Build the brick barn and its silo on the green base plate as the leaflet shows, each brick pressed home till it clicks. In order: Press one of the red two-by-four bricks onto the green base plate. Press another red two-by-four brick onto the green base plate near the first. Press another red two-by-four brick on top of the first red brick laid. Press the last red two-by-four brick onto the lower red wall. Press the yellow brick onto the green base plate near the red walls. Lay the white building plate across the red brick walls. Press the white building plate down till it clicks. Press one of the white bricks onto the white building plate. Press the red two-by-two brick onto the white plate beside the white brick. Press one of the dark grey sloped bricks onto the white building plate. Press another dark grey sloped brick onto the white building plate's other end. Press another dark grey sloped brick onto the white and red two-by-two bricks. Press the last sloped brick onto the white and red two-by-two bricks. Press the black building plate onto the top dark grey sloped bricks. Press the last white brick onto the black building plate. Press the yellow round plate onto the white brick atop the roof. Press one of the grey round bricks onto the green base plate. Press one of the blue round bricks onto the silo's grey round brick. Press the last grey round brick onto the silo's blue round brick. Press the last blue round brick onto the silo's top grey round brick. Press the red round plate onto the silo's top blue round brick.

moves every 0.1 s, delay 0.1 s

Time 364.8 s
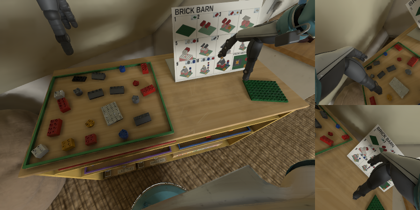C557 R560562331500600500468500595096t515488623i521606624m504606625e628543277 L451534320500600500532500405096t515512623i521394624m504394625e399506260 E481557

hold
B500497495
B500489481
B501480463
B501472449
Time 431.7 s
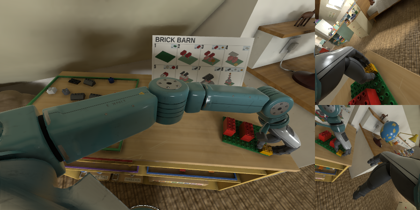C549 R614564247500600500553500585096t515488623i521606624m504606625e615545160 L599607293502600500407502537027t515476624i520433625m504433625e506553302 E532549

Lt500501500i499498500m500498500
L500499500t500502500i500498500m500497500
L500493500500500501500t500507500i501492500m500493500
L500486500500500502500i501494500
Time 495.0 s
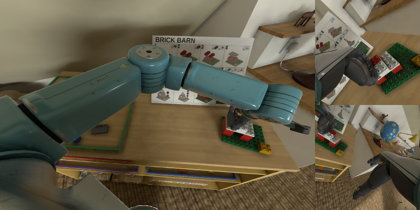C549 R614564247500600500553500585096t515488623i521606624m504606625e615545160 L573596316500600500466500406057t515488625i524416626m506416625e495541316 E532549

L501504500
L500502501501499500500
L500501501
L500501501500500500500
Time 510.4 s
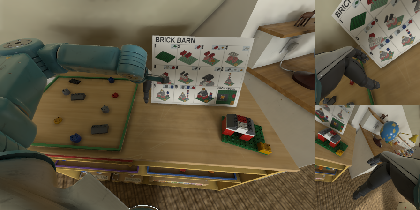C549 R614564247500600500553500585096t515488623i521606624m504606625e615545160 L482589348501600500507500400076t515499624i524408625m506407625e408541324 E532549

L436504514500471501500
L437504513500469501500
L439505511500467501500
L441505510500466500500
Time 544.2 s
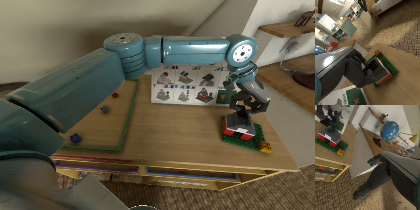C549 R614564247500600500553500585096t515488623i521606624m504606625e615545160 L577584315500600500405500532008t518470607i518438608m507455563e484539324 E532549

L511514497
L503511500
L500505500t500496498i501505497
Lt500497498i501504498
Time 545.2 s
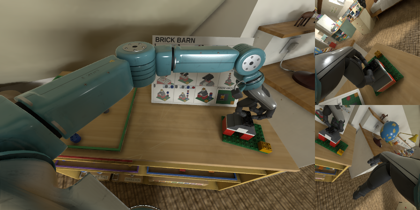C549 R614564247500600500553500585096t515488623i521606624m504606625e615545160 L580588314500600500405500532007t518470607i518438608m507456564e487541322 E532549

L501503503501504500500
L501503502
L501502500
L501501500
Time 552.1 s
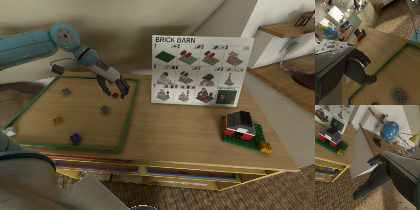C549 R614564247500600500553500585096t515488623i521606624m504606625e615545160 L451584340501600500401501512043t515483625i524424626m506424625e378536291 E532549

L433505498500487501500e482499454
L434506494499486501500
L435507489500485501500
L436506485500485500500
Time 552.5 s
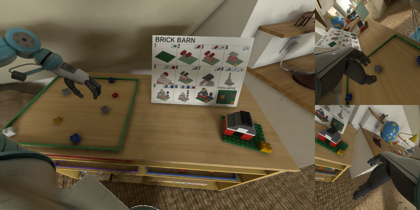C549 R614564247500600500553500585096t515488623i521606624m504606625e615545160 L422586338500600500400500492043t515483625i524424626m506424625e371535271 E532549

L436506482500484500500
L437507479500484501500
L438507476500484501500e500503462
L439507474499484501500e502505465
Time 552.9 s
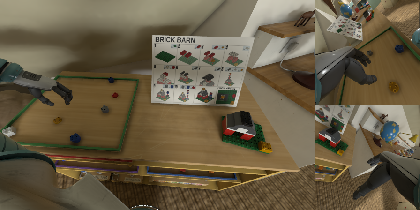C549 R614564247500600500553500585096t515488623i521606624m504606625e615545160 L395589329500600500405501469043t515483625i524424626m506424625e370535253 E532549

L440508472499485500500
L441509472500485500500
L444509475500487501500
L449509478500489501500
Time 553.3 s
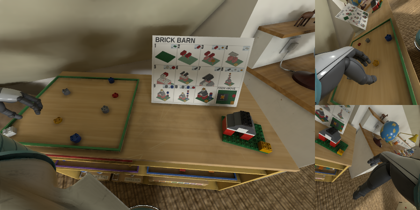C549 R614564247500600500553500585096t515488623i521606624m504606625e615545160 L369593318501600501414501448043t515483625i524424626m506424625e371538243 E532549

L457510483499493501500
L466510488499496501500
L477510494500498501500
L486509497
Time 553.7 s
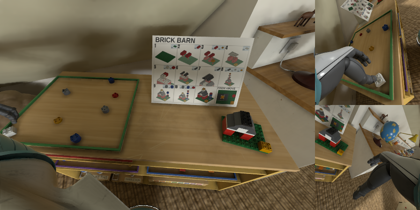C549 R614564247500600500553500585096t515488623i521606624m504606625e615545160 L352597311500600500420500440043t515483625i524424626m506424625e371540244 E532549

L494506499
L498502500
hold
hold
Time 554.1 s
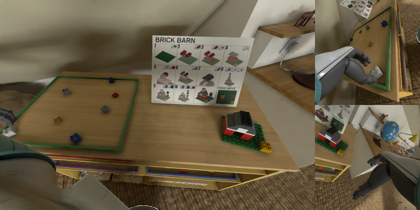C549 R614564247500600500553500585096t515488623i521606624m504606625e615545160 L350599310500600500420500440043t515483625i524424626m506424625e371541245 E532549

hold
L500505499
L500511499
L499514500
L500515500
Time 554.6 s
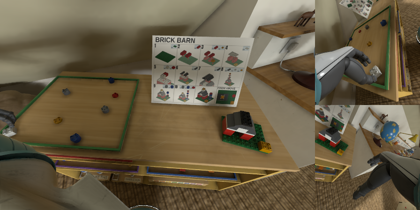C549 R614564247500600500553500585096t515488623i521606624m504606625e615545160 L349602310500600500420500440043t515483625i524424626m506424625e371543245 E532549

L500513500
L500511500t500497500i500503500m500503500
L500507500t500495500i500505500m500505500
L500504500t500495500i500505500m500505500
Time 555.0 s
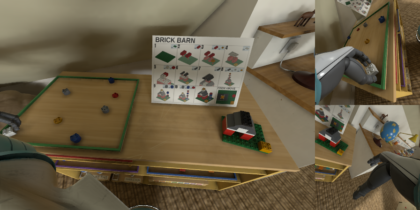C549 R614564247500600500553500585096t515488623i521606624m504606625e615545160 L349607310500600500420500440041t515481625i524425626m506425625e371545246 E532549

Lt500495500i500506500m500505500
Lt500496500i500506500m500505500
Lt500495500i500506500m500505500
Lt500498500i500503500m500505500
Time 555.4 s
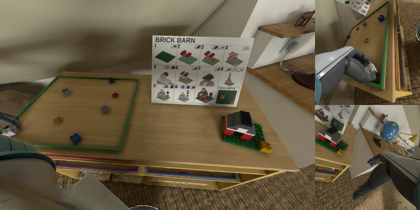C549 R614564247500600500553500585096t515488623i521606624m504606625e615545160 L349608310500600500420500440029t515476625i524432626m506431625e371546246 E532549

Lt500494499i499504499m500503499
Lt501480494i498509497m500508496
Lt503468488i498515495m499513494
Lt504465486i498517494m499515493
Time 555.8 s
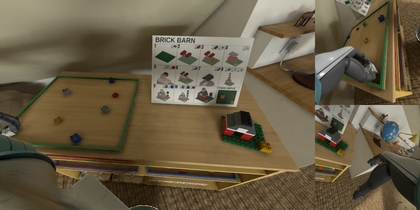C549 R614564247500600500553500585096t515488623i521606624m504606625e615545160 L349608310500600500420500440026t515474624i524433625m507433625e371546246 E532549

L500498500i498518494m499516494
L500490500i497519494
L503482500
L515479502500503500500m499517493
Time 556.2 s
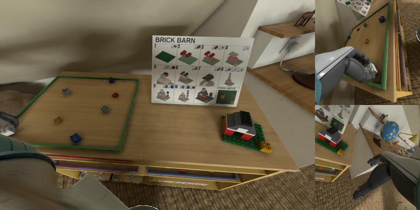C549 R614564247500600500553500585096t515488623i521606624m504606625e615545160 L350604310500600500420500440025t515473624i524433626m507433625e371544245 E532549

L530480505500506500500
L545483510500512500500
L556486514500517499500
L561488516500519499500e498490509
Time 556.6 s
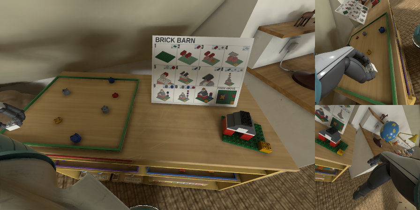C549 R614564247500600500553500585096t515488623i521606624m504606625e615545160 L368597314500600500411500454025t515473624i523433626m507433625e372540242 E532549

L562489517500519499500
L563490517500517499500
L562491516500514500500
L563491515500513500500
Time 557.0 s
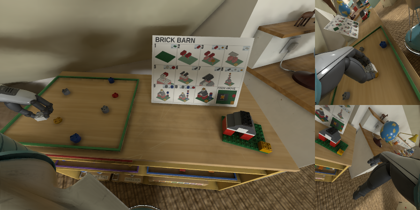C549 R614564247500600500553500585096t515488623i521606624m504606625e615545160 L394592321499600500403499478025t515473624i523433626m507433625e370536249 E532549

L563491514500512499500
L563492513500510499500
L564493511500509499500
L564493509500508499500
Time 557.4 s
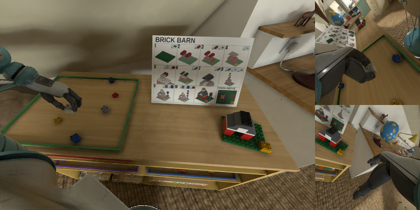C549 R614564247500600500553500585096t515488623i521606624m504606625e615545160 L421589327499600500400499493025t515473624i523433626m507433625e370534264 E532549

L564493506500508499500e507503544
L564493504500507499500e510505546
L565492502501506499500e515504549
L565493500501505499500e519504550
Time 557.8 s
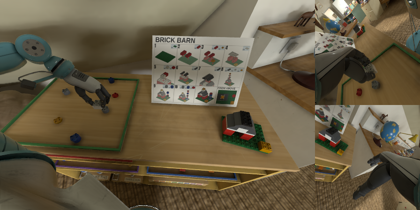C549 R614564247500600500553500585096t515488623i521606624m504606625e615545160 L449586329500600500400500504025t515473624i523433626m507433625e374536284 E532549

L565494498500505499500
L564494496500505499500
L564494494500504500500
L564494492500503500500
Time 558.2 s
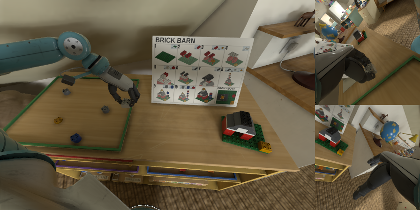C549 R614565247500600500553500585096t515488623i521606624m504606625e615545160 L477583327499600500401499511025t515473624i523433626m507433625e388537307 E532549

L565494491500503499500
L565494491500503499500
L564494490500503499500
L564495489501503499500e560498531
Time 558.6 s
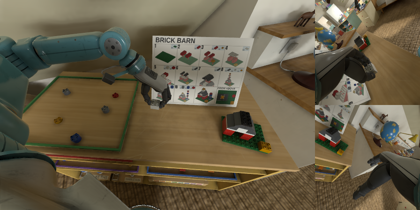C549 R614565247500600500553500585096t515488623i521606624m504606625e615545160 L505581323499600499401500516025t515473624i523433626m507433625e411539325 E532549

L564495489501503499500e563496525
L564495490500503500500e565496518
L564495490500503500500e565497511
L564496491500504499500e565497505
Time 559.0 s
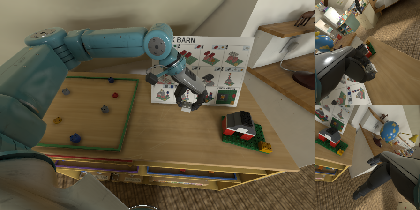C549 R614564247500600500553500585096t515488623i521606624m504606625e615545160 L532578319499600500402499521025t515473624i523433626m507433625e439537334 E532549

L564498492500504499500e565498499
L564498493501504499500e564498493
L563498493501505499500e563499487
L559500495500504499500e559501483
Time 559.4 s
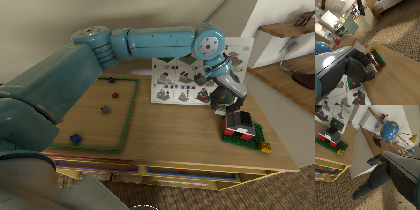C549 R614564247500600500553500585096t515488623i521606624m504606625e615545160 L560577315499600500404499527025t515473624i523433626m507433625e467536331 E532549

L553503497500503499500e552502480
L543506499501502499500
L532509500501501499500
L518512502
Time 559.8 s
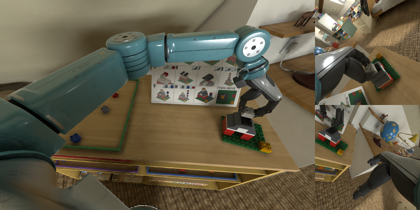C549 R614564247500600500553500585096t515488623i521606624m504606625e615545160 L579579313500600500405500530025t515473624i523433626m507433625e486538323 E532549

L506513502
L500509502t503467487
hold
hold
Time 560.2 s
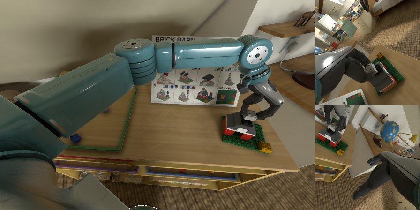C549 R614564247500600500553500585096t515488623i521606624m504606625e615545160 L580583314500600500405500530025t515473624i523433626m507433625e487540322 E532549

hold
hold
L500500500
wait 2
L500502501500499500500
L501504501500498499500
L501504501
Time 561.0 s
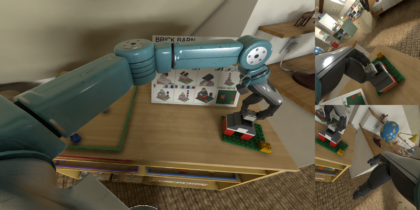C549 R614564247500600500553500585096t515488623i521606624m504606625e615545160 L581584314501600500404501529025t515473624i523433626m507433625e487540322 E532549

L500504501
hold
L501502500
hold
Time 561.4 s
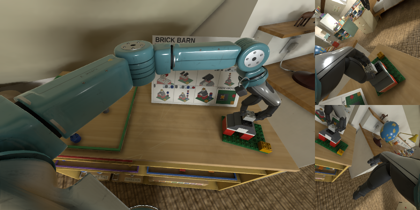C549 R614564247500600500553500585096t515488623i521606624m504606625e615545160 L581585314501600500404501529025t515473624i523434626m507433625e487541322 E532549

L501502499
L500505499
L499509499
L499513500
L499513500
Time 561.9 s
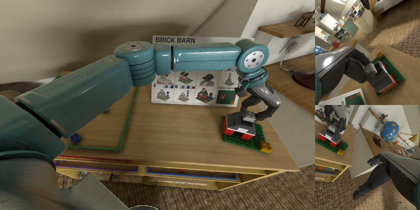C549 R614564247500600500553500585096t515488623i521606624m504606625e615545160 L581586314502600500404502529025t515473624i523434626m507433625e486542322 E532549

L499512500
L499512500
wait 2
L499506500t502482495i499509497m499508497
L500501500t500500501i500501500m500501500
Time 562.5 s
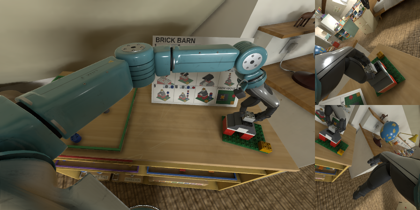C549 R614564247500600500553500585096t515488623i521606624m504606625e615545161 L581586314502600500404502528025t514474624i523434625m507433625e487542322 E532549

L500500500t500501500i500499500m500499500
Lt500501500i500498500m500499500
Lt500501499i500498500m500498500
L500499500t500502500i500498500m500498500
L500493500t501508500i500493500m500492500
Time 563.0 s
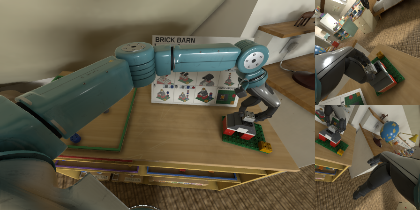C549 R614564247500600500553500585096t515488623i521606624m504606625e615545160 L581586314501600500404501529031t514477624i523431626m506430625e487541322 E532549

L500487500500500501500t501506500
L500485500t501504500i500496500m500496500
L500486500
L500491500t500499500
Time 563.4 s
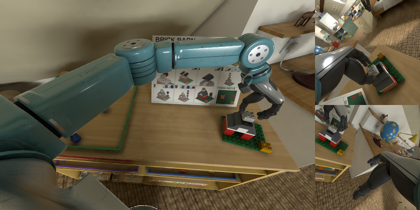C549 R614564247500600500553500585096t515488623i521606624m504606625e615545160 L581581314500600500404500529043t515482624i523425626m506424625e487538322 E532549

hold
hold
hold
Lt500503501i500495501m500505498
Lt500512502i498485502m499520487
